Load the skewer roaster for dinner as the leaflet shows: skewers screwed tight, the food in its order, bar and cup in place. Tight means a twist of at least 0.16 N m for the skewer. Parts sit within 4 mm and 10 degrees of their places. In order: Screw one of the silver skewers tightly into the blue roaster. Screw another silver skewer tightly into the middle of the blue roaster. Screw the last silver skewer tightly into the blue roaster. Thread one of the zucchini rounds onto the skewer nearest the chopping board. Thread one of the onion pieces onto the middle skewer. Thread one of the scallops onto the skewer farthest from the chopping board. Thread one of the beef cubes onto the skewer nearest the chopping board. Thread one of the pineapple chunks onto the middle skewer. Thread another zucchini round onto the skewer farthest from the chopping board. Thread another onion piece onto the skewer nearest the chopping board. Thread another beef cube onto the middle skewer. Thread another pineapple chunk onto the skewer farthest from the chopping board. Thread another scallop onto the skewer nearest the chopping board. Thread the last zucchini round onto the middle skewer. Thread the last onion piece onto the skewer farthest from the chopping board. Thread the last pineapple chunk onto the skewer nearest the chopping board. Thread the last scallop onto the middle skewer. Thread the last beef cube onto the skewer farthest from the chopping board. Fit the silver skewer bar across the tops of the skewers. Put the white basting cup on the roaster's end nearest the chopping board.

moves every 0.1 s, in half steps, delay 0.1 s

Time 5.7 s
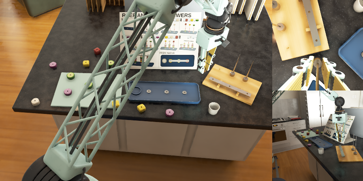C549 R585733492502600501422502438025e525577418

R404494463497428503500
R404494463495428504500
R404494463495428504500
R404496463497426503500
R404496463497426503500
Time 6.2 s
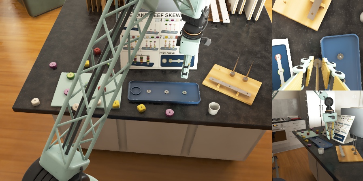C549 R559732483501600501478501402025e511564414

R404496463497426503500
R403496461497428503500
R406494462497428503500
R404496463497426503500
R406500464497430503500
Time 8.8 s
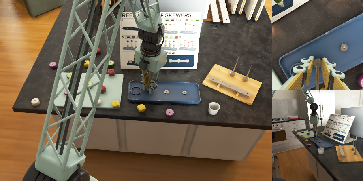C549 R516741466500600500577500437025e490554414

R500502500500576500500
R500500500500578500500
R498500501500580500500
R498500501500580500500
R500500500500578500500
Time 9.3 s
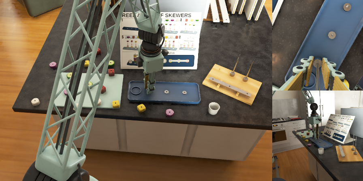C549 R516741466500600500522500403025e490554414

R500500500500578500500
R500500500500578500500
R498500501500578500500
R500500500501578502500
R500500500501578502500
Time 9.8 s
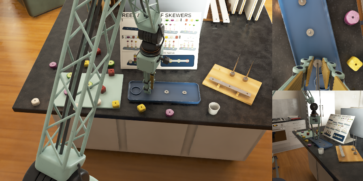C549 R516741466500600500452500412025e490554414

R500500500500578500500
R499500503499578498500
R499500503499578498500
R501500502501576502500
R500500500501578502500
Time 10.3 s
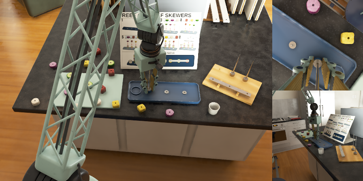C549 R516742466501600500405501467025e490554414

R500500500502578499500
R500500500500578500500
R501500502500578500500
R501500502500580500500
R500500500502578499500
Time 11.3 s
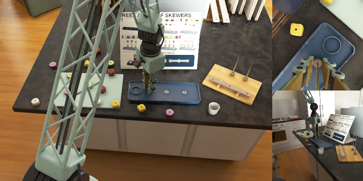C549 R516742466500600500457500590025e491554414

R500500500501578497500
R500500500500578500500
R500500500501578502500
R500500500501578502500
R500500500500578500500
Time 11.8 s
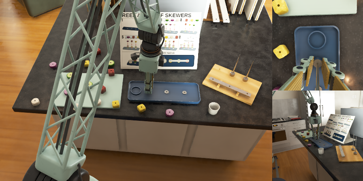C549 R516742466500600500528500596025e491554414

R500500500500578500500
R500500500500578500500
R500500500500578500500
R500500500500578500500
R500500500500578500500
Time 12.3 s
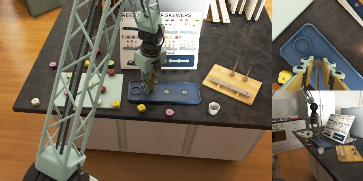C549 R516742466500600500585500552025e491554414

R500500500500578500500
R500500500500578500500
R500500500500574500500
R500500500502546499500
hold
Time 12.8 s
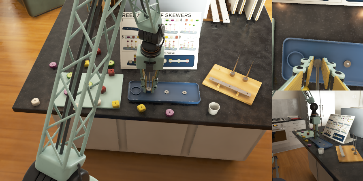C549 R516742466500600500599500483025e491554414

R500500500500502500500
hold
hold
R500500500502500499510
R500500500500500500509
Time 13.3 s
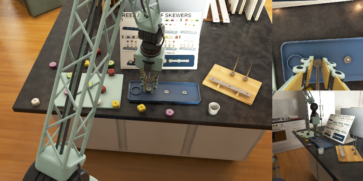C549 R516742466500600500597500476025e491554414

hold
hold
R500500500500496500500
R501500502500468500500
R501500502500438500500
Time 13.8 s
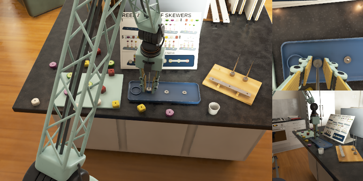C549 R516742466500600500597500477034e491554414

R500500500500422500500
R500500500500420500500
R500500500500422500500
R500500500500422500500
R500500500500422500500
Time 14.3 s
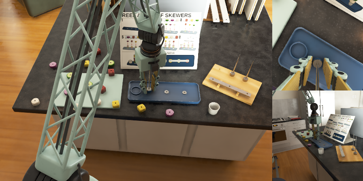C549 R516742466500600500591500541034e490554414

R500500500500422500500
R500500500500422500500
R500500500500420500500
R500500500500422500500
R500500500500422500500
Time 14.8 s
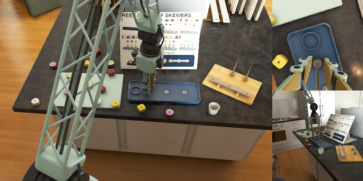C549 R516742466501600500539500592034e490554414

R500500500500422500500
R500500500500422500500
R500500500500422500500
R499500498500422500500
R500500500500422500500
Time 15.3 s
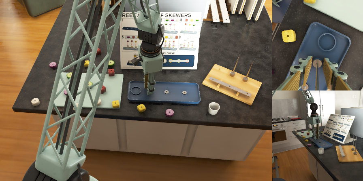C549 R516742466500600500475500597034e490554414

R500500500500422500500
R500500500498422501500
R500500500500422500500
R500500500500422500500
R500498500500420500500
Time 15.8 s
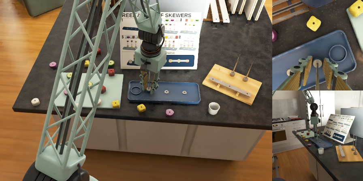C549 R516742466500600500417500555034e491554414

R500500500500420500500
R500500500500422500500
R500500500500422500500
R500500500500422500500
R500500500500422500500
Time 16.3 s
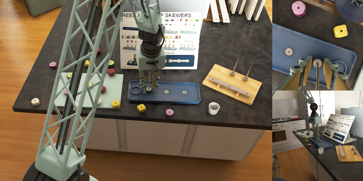C549 R516742466500600500403500478034e491554414

R500500500500422500500
R500500500500422500500
R500500500502420499500
R500500500502422499500
R500500500500422500500
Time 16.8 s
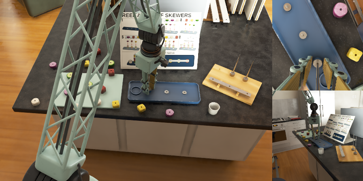C549 R516742466500600500443500418034e491554414

R500500500500422500500
R500500500500422500500
R500500500500422500500
R500500500500420500500
R500500500500422500500
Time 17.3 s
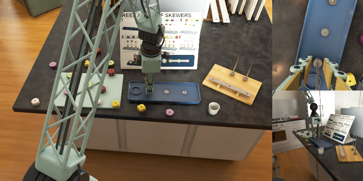C549 R516742466500600500505500400034e491554414

R500500500500422500500
R501500502500422500500
R500500500500426500500
R500500500500454500500
R500500500
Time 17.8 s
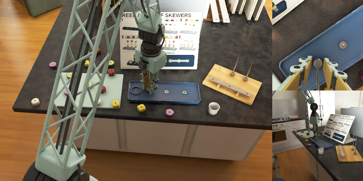C549 R516742466500600500575500434034e491554414

hold
hold
R500500500500500500466
hold
hold
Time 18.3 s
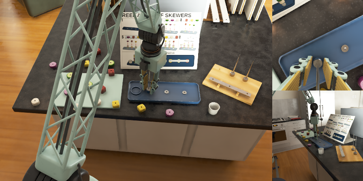C549 R516742466500600500580500440034e491554414

hold
hold
hold
R500500500500518500500
R500500500500550500500
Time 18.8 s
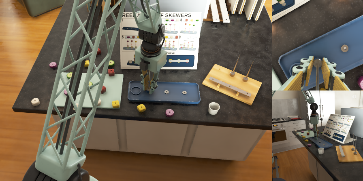C549 R516742466500600500579500439026e491554414

R500500500500572500500
R500500500500578500500
R500500500500578500500
R500500500500578500500
R500500500500578500500
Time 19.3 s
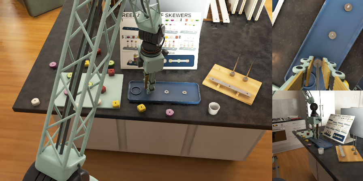C549 R516742466500600500531500405026e491554414

R500500500500578500500
R500500500500578500500
R500500500500580500500
R500500500500580500500
R500500500500578500500
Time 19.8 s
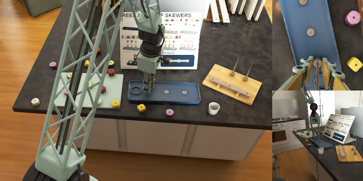C549 R516742466500600500453500412026e491554413

R500500500500578500500
R500500500500578500500
R500500500500578500500
R500500500500578500500
R500500500500578500500
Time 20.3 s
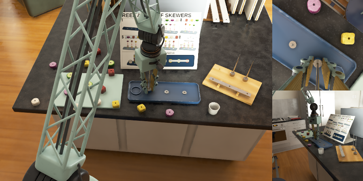C549 R516742466500600500406500466026e491554414

R500500500500580500500
R500500500500580500500
R500500500500578500500
R500500500500578500500
R500500500500578500500
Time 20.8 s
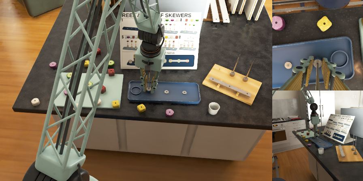C549 R516742466500600500407500538026e490554414

R500500500500578500500
R500500500500578500500
R500500500500580500500
R500500500500578500500
R500500500500578500500
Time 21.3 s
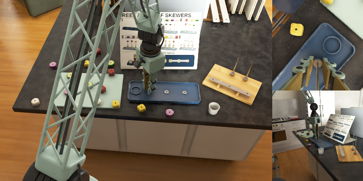C549 R516742466500600500457500590026e490554414

R500500500500580500500
R500500500500578500500
R500500500500578500500
R500500500500578500500
R500500500500580500500
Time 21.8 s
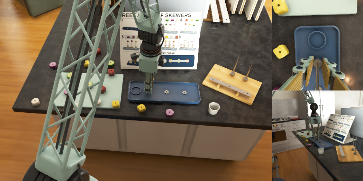C549 R516742466500600500528500596026e490554414

R500500500500578500500
R500500500500578500500
R500500500500580500500
R500500500500578500500
R500500500500578500500
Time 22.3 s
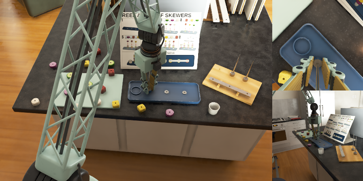C549 R516742466500600500582500558026e491554414

R500500500500578500500
R500498500502580499500
R500498500502580499500
R500498500500560500500
R501498502498530501500
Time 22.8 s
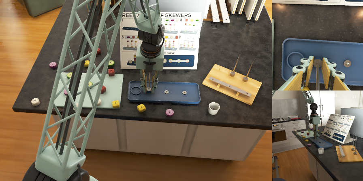C549 R516742466500600501598500482026e491554414

hold
hold
R500498500502498499510
R500498500500500500508
R500498500500500500500
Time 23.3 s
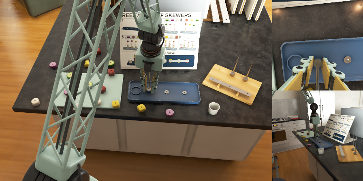C549 R516742466500600500597500476026e491554414

R500500500
R500502500500494500500
R500502500500468500500
R500500500500438500500
R500498500500422500500
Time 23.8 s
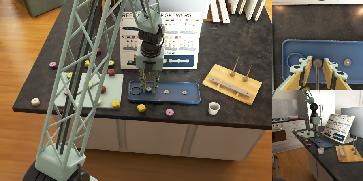C549 R516742466500600500600500491034e491554414

R500500500500420500500
R500500500500422500500
R500500500500422500500
R500500500500420500500
R500500500500420500500
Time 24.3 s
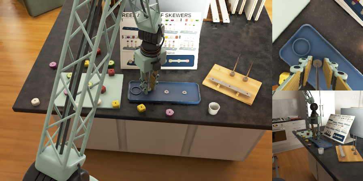C549 R516742466500600500580500560034e490554414

R500500500500422500500
R500500500500422500500
R500500500500422500500
R500500500500422500500
R500500500500422500500
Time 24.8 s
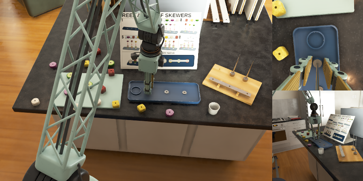C549 R516742466500600500519500598034e490554414

R500500500500422500500
R500500500500422500500
R500500500500420500500
R500500500500422500500
R500500500500422500500
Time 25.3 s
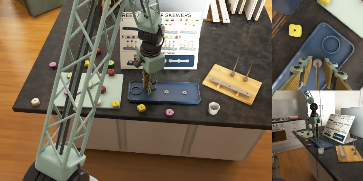C549 R516742466500600500448500585034e490554414

R500500500500422500500
R500500500500422500500
R500500500500420500500
R500500500500422500500
R500500500500422500500
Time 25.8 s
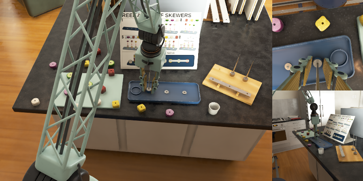C549 R516742466500600500404500528034e491554414

R500500500499422498500
R500500500500420500500
R500500500500420500500
R500500500500422500500
R500500500500422500500
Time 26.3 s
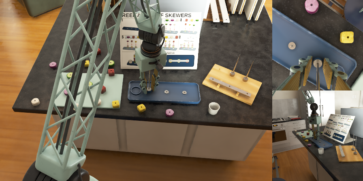C549 R516742466500600500410500456034e491554414

R500500500500422500500
R500500500500422500500
R500500500500422500500
R500500500500420500500
R500500500500422500500
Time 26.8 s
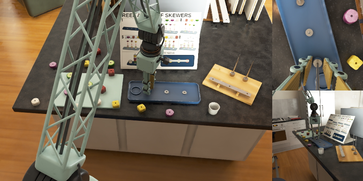C549 R516742466500600500462500407034e491554414

R500500500500422500500
R500500500500422500500
R500500500500422500500
R500500500500422500500
R500500500500422500500
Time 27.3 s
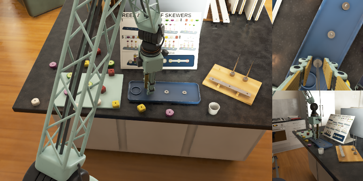C549 R516742466500600500534500406034e490554414

R500500500500420500500
R500498500500426500500
R500500500500454500500
hold
hold
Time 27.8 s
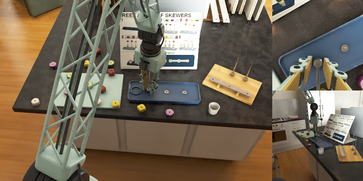C549 R516742466500600500579500439034e490554414

hold
R500500500501500502466
hold
R500500500500500500500
R500500500
hold
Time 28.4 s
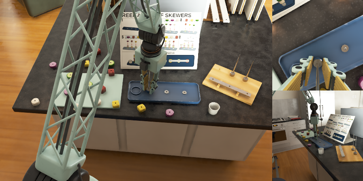C549 R516742466500600500580500440025e491554414

hold
R501500502500518500500
R501500502500548500500
R501500502500572500500
R500500500500578500500
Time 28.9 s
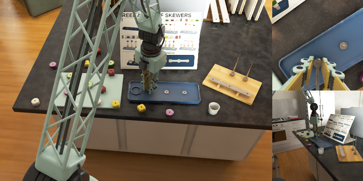C549 R516742466500600500569500428025e491554414

R500500500500580500500
R500500500500580500500
R500500500500578500500
R500500500500578500500
R500500500500578500500
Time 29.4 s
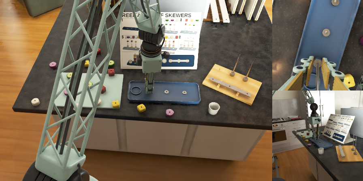C549 R516742466500600500510500400025e491554414

R500500500500578500500
R500500500500580500500
R500500500500578500500
R500500500500578500500
R500500500500578500500
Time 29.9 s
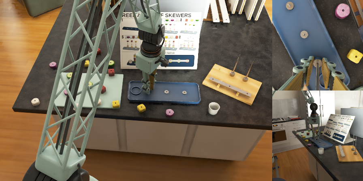C549 R516742466500600500435500424025e491554414

R500500500500580500500
R500500500500580500500
R500500500500578500500
R500500500500578500500
R500500500500578500500
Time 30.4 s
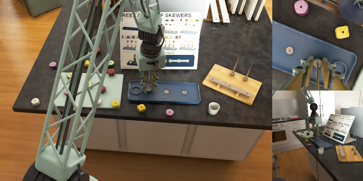C549 R516742466500600500401500487025e491554414

R500500500500580500500
R500500500500580500500
R500498500500580500500
R500498500500578500500
R500498500500578500500
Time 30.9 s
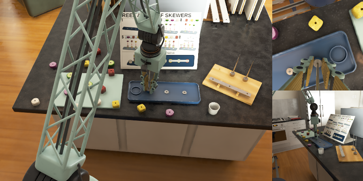C549 R516742466500600500418500558025e490554414

R500498500500578500500
R500498500500580500500
R500498500500578500500
R500498500500578500500
R500498500500578500500
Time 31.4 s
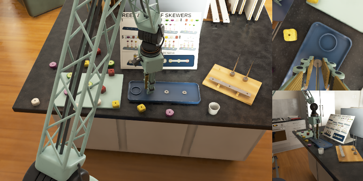C549 R516742466500600500471500596025e490554414

R498498501500580500500
R498498501500578500500
R500498500501578502500
R500498500501578502500
R500498500500580500500
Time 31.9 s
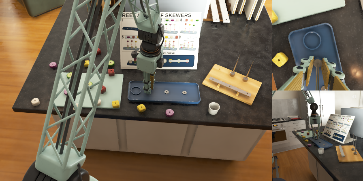C549 R516742466500600500548500588025e491554414

R498498501499578498500
R498498501500578500500
R498498501503578501500
R500498500503580501500
R501498502500578500500
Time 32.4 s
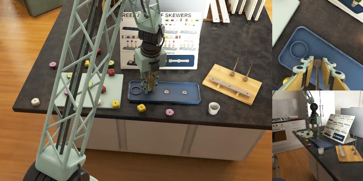C549 R516742466500600500595500532025e491554414

R501498502498578501500
R499498503500560500500
R498498501502530499500
hold
hold
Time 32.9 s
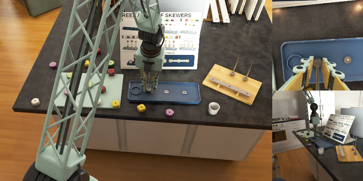C549 R516742466500600500597500476025e490554414

R501498502498500501510
R501498502500498500509
hold
hold
R500500500500496500500
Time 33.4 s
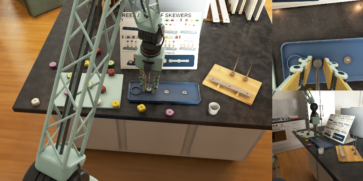C549 R516742466500600500597500476034e490554414

R499500498500470500500
R499500498500440500500
R500500500500426500500
R500502500500424500500
R500500500500424500500
